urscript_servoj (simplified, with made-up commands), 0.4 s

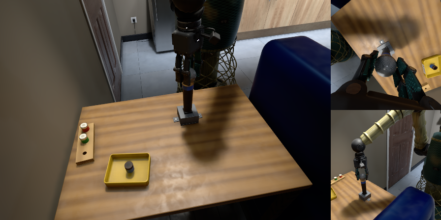R joints 146 -6 -20 95 19 -56 112, 769 -348 204, -1 0 -100, 68 -73 -1, 49. Torso joints 455. Camera 1285 -481 546, -73 7 -68, 16 99 -7
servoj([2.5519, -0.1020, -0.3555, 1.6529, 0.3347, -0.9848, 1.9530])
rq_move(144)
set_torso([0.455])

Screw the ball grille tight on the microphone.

servoj([2.5488, -0.1044, -0.3593, 1.6527, 0.3401, -0.9850, 1.9665])
rq_move(96)
